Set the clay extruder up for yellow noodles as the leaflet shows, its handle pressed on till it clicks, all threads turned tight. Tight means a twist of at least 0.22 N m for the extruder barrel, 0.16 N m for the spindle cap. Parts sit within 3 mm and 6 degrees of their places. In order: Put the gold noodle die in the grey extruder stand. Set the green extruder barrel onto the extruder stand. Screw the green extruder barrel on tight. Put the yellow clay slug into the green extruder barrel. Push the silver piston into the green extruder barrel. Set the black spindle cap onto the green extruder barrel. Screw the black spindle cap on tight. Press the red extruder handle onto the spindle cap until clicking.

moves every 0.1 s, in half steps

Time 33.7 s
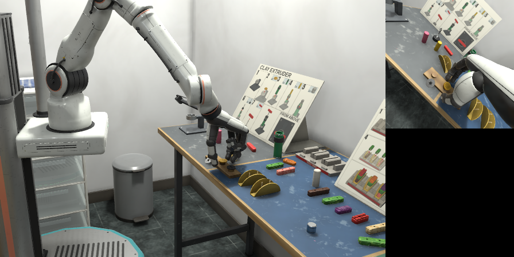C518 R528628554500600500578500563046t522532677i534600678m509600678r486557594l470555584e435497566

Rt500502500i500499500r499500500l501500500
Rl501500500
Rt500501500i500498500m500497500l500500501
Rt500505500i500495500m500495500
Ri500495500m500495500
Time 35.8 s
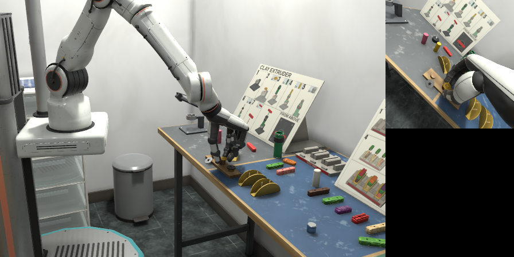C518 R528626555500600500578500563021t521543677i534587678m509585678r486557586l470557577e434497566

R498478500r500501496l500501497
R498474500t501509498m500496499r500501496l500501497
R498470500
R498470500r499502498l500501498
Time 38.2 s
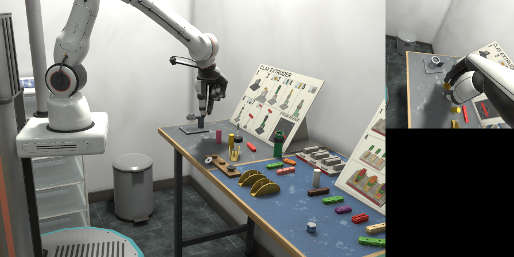C518 R513604620500600499525501597021t521544677i534587679m509585678r486561579l469559572e421486589

R478482599504470500500
R477482593502472500500
R475482589502474502500
R473486579504476502500
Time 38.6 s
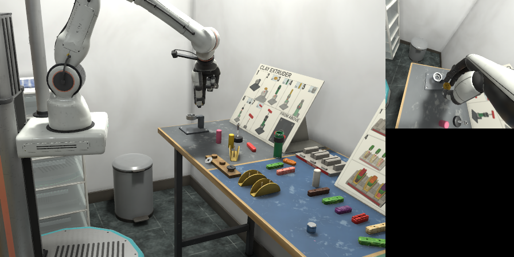C518 R507600640500600499503501600021t521544677i534587679m509585678r486561579l469559572e421486594

R476492567504480500500
R480504547504486500500
R487516530502492500500
R494520514502496502500
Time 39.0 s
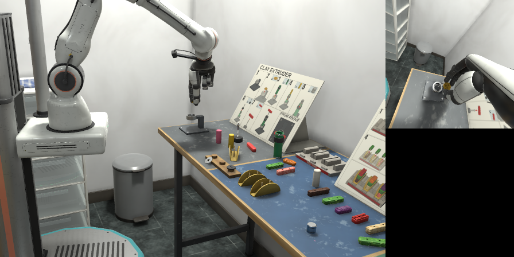C518 R504602650500600499494501600021t521544677i534587679m509585678r486561579l469559572e423487598

R496518504
R498512498502500500500
hold
hold
hold
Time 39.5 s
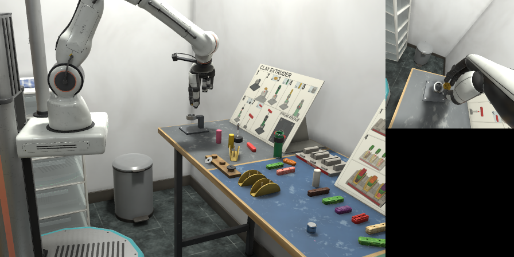C518 R504604650500600500493500600021t521544677i534587679m509585678r486561579l469559572e424488598

hold
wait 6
R492506500
R484514499
R482522501
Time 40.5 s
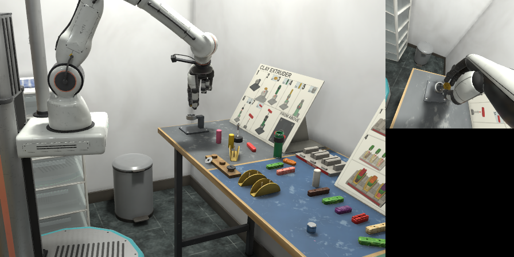C518 R502606650500600500493500600021t521544677i534587679m509585678r486561579l469559572e424488598

R486522503
R490520502
R496514500
R498512498
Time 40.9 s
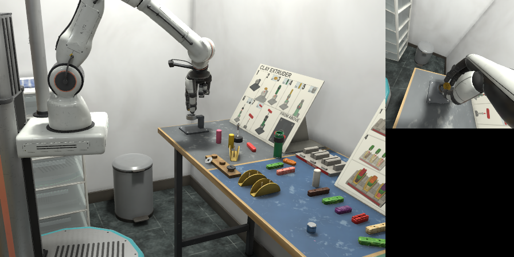C518 R500611651500600500493500600021t521544677i534587679m509585678r486561579l469559572e425488599

R498510498
R498508498
R498508498
hold
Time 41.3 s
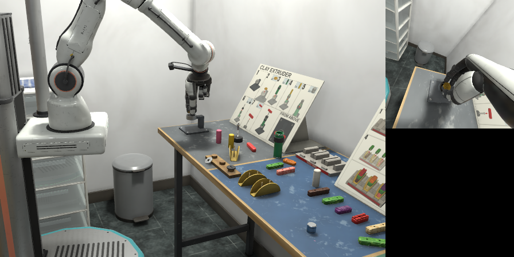C518 R500613651500600500493500600021t521544677i534587679m509585678r486561579l469559572e426489599

hold
hold
Rt500505499i499496499m500498499
R498496500t500501500i500499500m500499500
